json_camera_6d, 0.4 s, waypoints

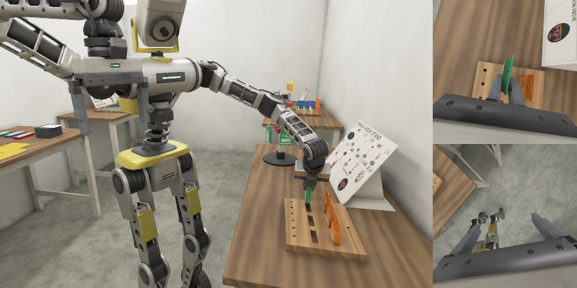R -195 -43 500, 1 95 31, -68 23 -69, 110. L 340 158 939, 16 68 72, 96 7 -28, 15. Base. Camera 1277, -1 -95 -31
{"right": {"position": [-0.195, -0.043, 0.500], "rotation": [0.730, 0.204, -0.652, -0.683, 0.234, -0.692], "gripper": 0.110}, "left": {"position": [0.340, 0.158, 0.939], "rotation": [0.242, -0.731, 0.638, 0.958, 0.073, -0.279], "gripper": 0.015}, "base": [0.000, 0.000, 0.000]}

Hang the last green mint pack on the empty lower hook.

{"right": {"position": [-0.195, -0.043, 0.500], "rotation": [0.730, 0.203, -0.652, -0.683, 0.233, -0.692], "gripper": 0.110}, "left": {"position": [0.318, 0.098, 1.064], "rotation": [0.574, -0.681, 0.455, 0.745, 0.203, -0.636], "gripper": 0.013}, "base": [0.000, 0.000, 0.000]}
